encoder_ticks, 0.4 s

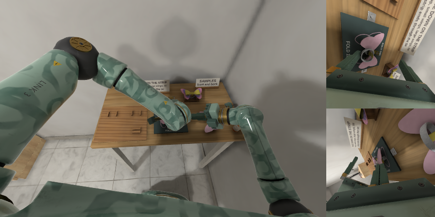R joints 17 18 -14 104 90 -87 -115, 472 -94 73, 27 78 -57, -20 -53 -82, 0. L joints 98 3 -124 102 73 -90 64, 484 17 71, 61 10 -79, 77 14 62, 110. Torso joints 336. Base. Head 7 53. Camera 140 9 558, 60 7 -80, 12 -99 0
2245,2256,1892,3236,3067,1056,736,0,3157,2083,634,3214,2873,1023,2774,110,336,0,0,2048,2128,2652

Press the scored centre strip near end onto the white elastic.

2245,2256,1892,3236,3067,1056,736,5,3168,2116,671,3177,2928,1092,2649,110,336,0,0,2048,2127,2652
